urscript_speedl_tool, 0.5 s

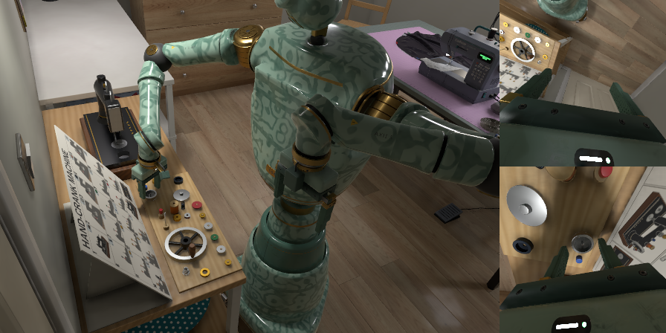R -269 897 946, -9 100 4, -55 -2 -83, 56. L 140 558 558, 0 100 0, 64 0 -77, 110. Base. Camera 940, 4 63 77, 100 -7 0

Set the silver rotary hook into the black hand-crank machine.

speedl(in_tool([0.001, -0.002, 0.017, 0.00, 0.00, 0.00]), a=5) # right
rq_move(125) # right
speedl(in_tool([0.000, 0.000, 0.000, 0.00, 0.00, 0.00]), a=5) # left
rq_move(0) # left
set_base([0.000, 0.000, 0.000])
